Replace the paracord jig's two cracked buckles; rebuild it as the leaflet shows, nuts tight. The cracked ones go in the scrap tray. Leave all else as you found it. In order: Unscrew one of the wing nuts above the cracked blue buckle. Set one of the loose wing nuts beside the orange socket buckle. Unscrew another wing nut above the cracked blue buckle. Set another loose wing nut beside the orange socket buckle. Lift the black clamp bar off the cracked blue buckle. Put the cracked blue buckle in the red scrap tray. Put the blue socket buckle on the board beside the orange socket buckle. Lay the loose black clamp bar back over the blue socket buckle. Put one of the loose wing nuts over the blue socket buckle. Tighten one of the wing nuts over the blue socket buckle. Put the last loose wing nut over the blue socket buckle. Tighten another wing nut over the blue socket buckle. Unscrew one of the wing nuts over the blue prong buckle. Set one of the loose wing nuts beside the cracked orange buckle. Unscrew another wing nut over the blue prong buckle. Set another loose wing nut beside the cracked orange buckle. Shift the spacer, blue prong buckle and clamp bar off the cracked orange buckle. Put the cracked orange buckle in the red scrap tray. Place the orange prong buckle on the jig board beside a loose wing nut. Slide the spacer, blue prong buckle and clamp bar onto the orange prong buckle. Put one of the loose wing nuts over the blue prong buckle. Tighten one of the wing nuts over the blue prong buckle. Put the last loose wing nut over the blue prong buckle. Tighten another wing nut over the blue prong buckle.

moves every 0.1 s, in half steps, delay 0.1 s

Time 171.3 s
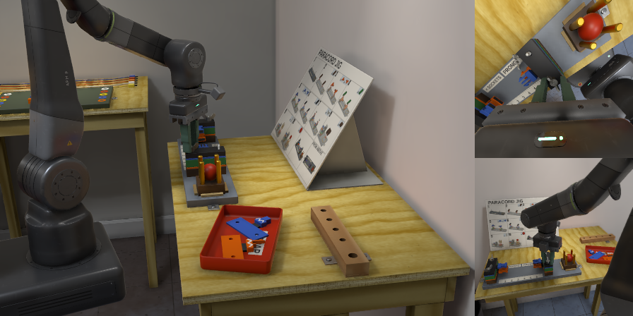C521 R466620586500600500458499409026e403509545

R500478500
R502470501500496500500
R506466505500490500500
R520472518500480500500
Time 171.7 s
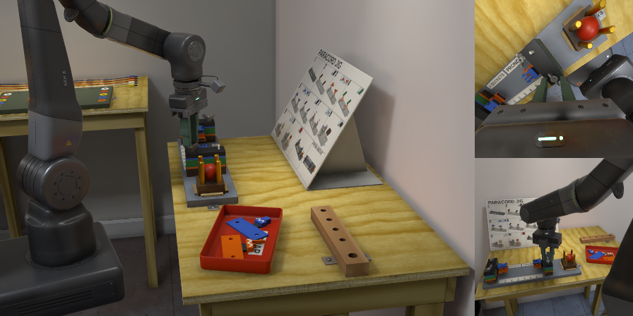C521 R467615587500600500460500408026e401509543

R540484538500466500500
R555496554500458500500
R564506562500454500500
R556516554500456500500
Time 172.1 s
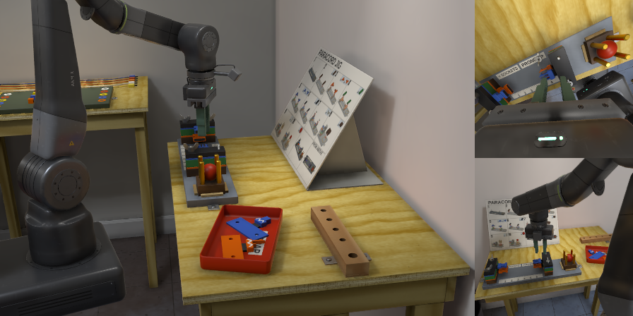C521 R476613596500600499485499401026e407510549

R537528535500464500500
R517544516503476499500
R506562505503488499500
R501562498
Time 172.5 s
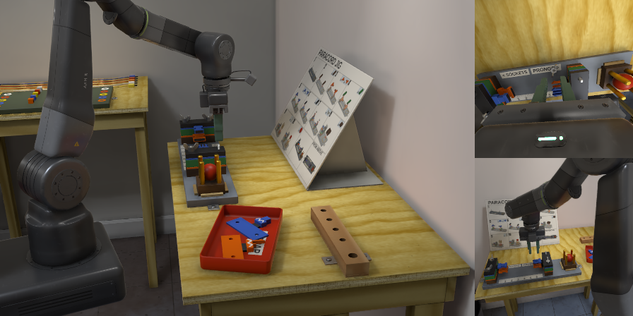C521 R484621603500600500509500400026e417513559

R499548497
R498526499
R498510499
hold
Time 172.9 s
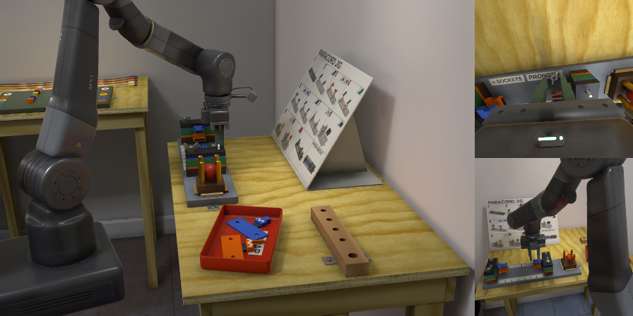C521 R484630603500600500510500400026e422515563

hold
R498510499
R498522499
R499526497
R499524497
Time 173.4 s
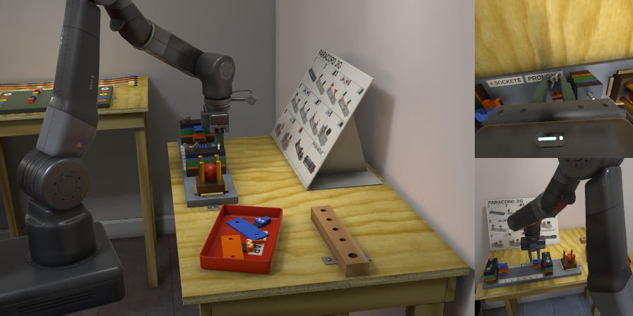C521 R484632603500600500510500400026e423516565

R499514497
hold
R498498499
R498498499500500500474
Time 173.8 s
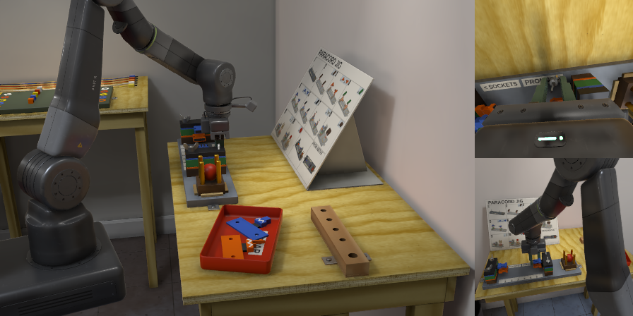C521 R483636603500600500510500400026e424517566

hold
hold
hold
hold
hold
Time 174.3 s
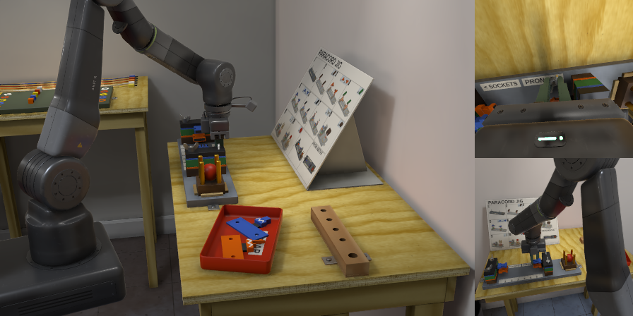C521 R483636603500600500510500400014e424517566

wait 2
R500486500
R500470500
R498448499
R497432497
R497424497500496500500
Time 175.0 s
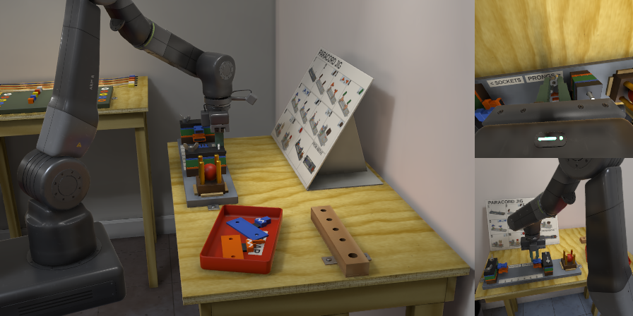C521 R484630603500600500510500400014e421515563

R499430493500488500500
R501448478500476500500
R500466462500464500500
R500486447500456500500
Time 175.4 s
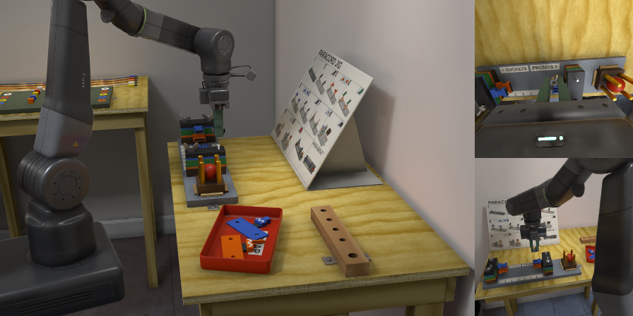C521 R483615601500600500519500402014e415512557

R500500438498456499500
R498510455498464499500
R499516478500476500500
R502512492500488500500
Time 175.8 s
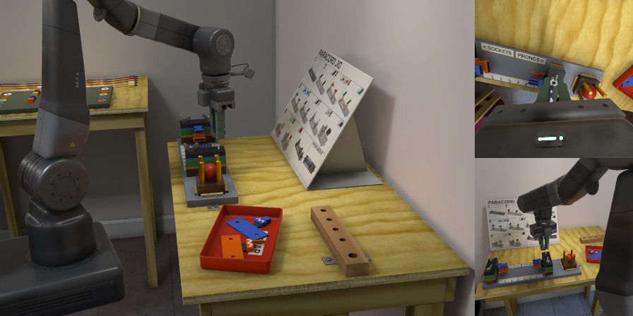C521 R483614590500600500549500413014e412511551

R499504497
hold
hold
R500502500
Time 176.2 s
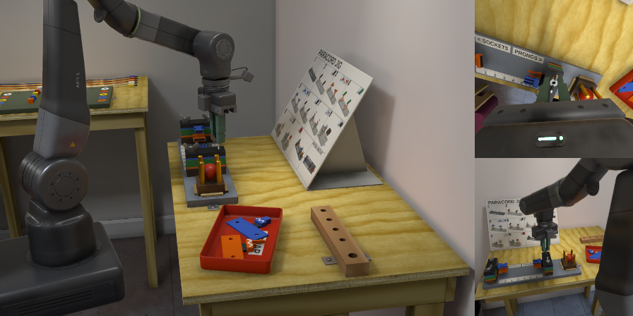C521 R484616589500600500553500415014e413511552

R500504500
R498508499
R498510499
R500512500
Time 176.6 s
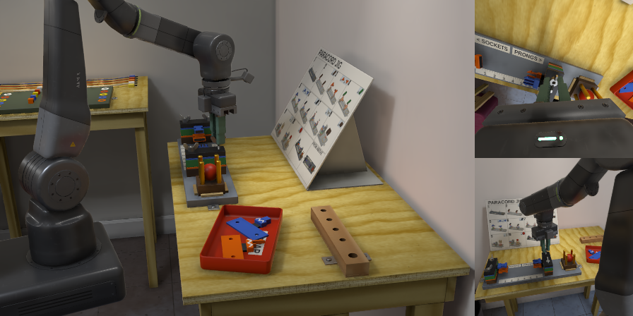C521 R484617589500600500553500415014e413511552

R500510500
hold
R498502499
hold
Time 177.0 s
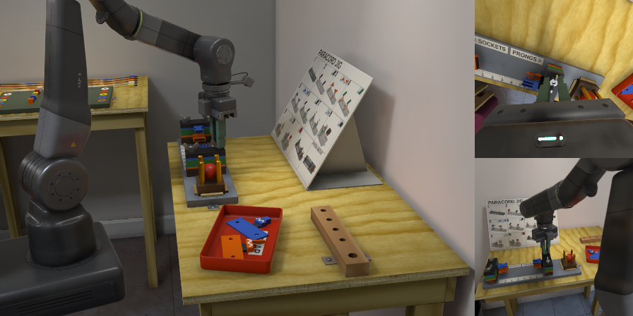C521 R484619589500600500553500415014e414511553

hold
R498502499500546500500
R498502499500584500522
R498502499500562500500
hold
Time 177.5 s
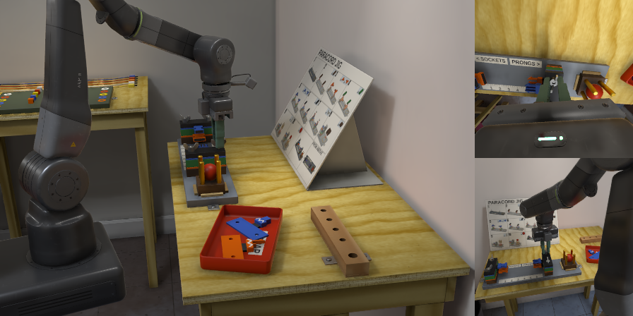C521 R484619589500600500525500403014e414511553

R498502499500504500500
hold
hold
R500496500
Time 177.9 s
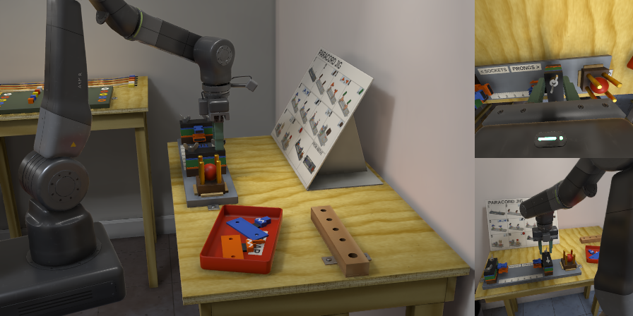C521 R483620589500600500515500401036e414512553

R497488507
R492482512
R478486510
R466494507
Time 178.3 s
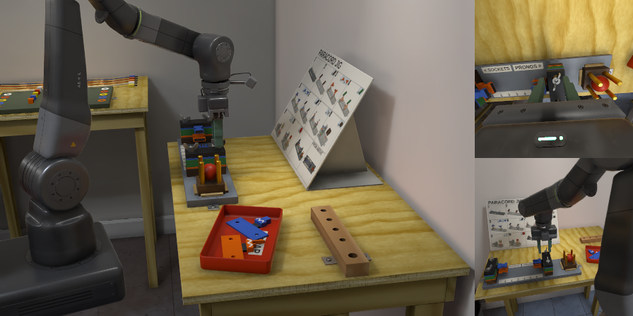C521 R483617591500600500515500401036e413511552

R473498525
R493498545
R519500540
R541500521
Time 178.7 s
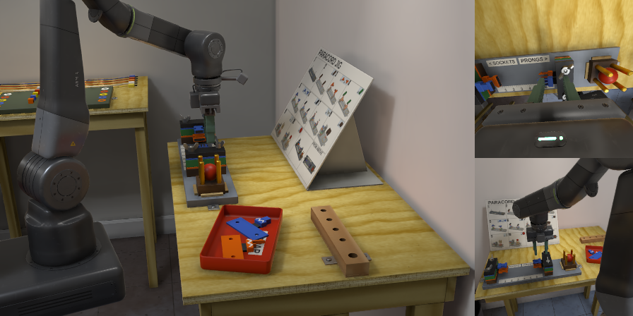C521 R478617596500600499515499401036e412511553

R549500494
R541500473
R511500461
R480500458
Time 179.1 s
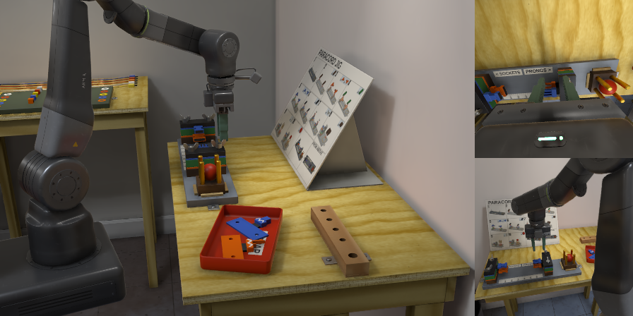C521 R487617596499600500515500401035e417513556

R456500471
R447500491
R461500524
R485500546
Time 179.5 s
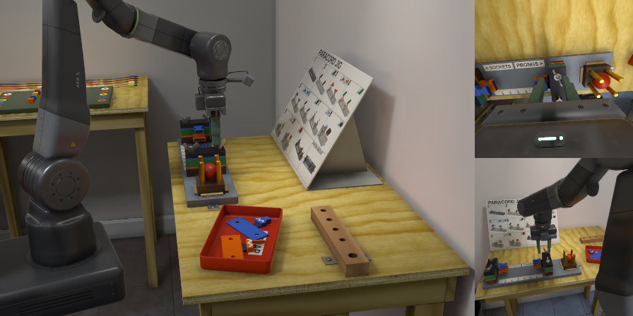C521 R480617591500600500515500401036e411511551

R516500542
R540500523
R548500496
R542500475
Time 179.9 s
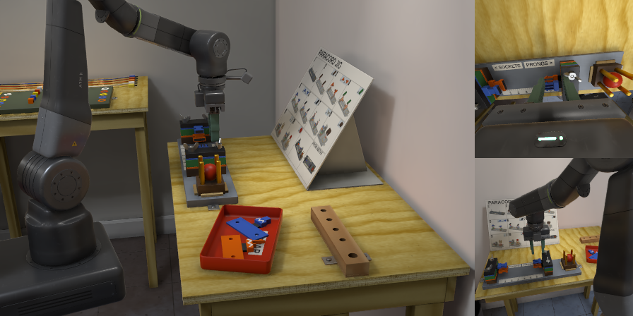C521 R482617599500600499515499401036e415512556

R513498462
R482500459
R457500469
R446500488
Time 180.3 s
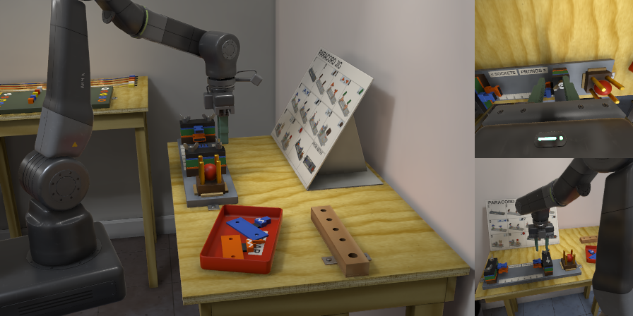C521 R486617593500600500515500401036e415512554

R459498523
R484498545
R514500542
R539500525
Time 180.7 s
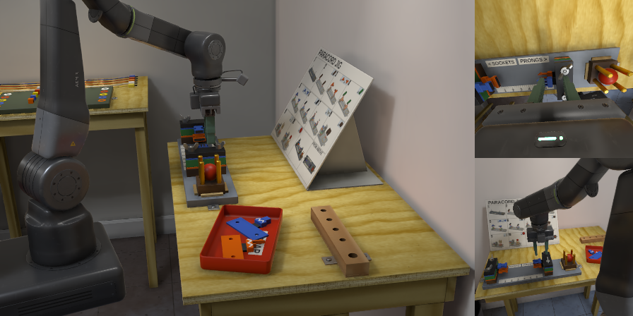C521 R478617596500600499515499401036e412511553

R549500498
R544500476
R515500463
R484500458
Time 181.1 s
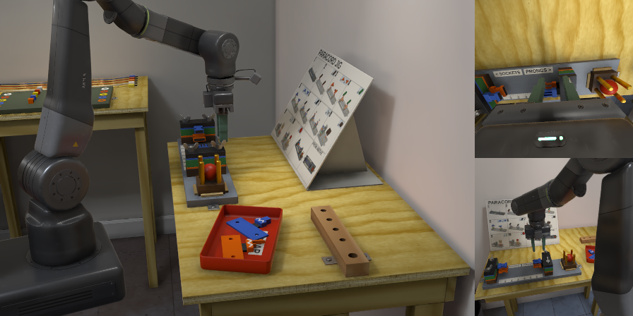C521 R487617597499600500515500401035e418513557

R458500467
R447500487
R457500522
R481498546
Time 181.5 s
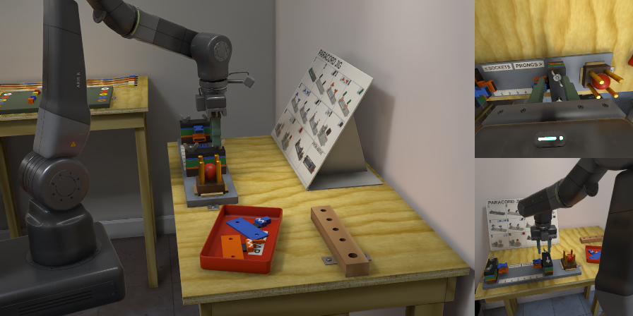C521 R480617591500600500515500401036e412511552

R514500542
R539500525
R548500500
R545500479
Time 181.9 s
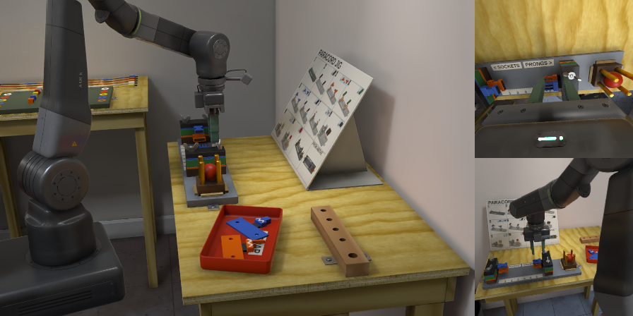C521 R482617598499600499515499401036e415512556

R517500464
R485500456
R460500466
R449498486
